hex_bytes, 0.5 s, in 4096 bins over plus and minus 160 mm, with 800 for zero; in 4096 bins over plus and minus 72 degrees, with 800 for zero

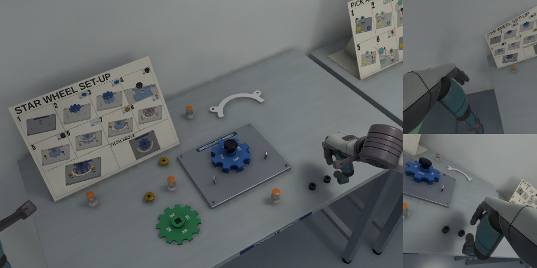R 326 891 684, 0 100 0, -18 0 98, 15, tips 24 33 133, 26 83 135, 9 54 93. L -407 632 310, -1 100 0, 75 0 -66, 119, tips 22 14 152, 30 -130 154, 6 -130 154. Camera 946, -4 72 69, 100 6 0

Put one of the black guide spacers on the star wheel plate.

7B97D7885800800800E07800800800800800800800800800802800800800800800000800800800800800800800800800
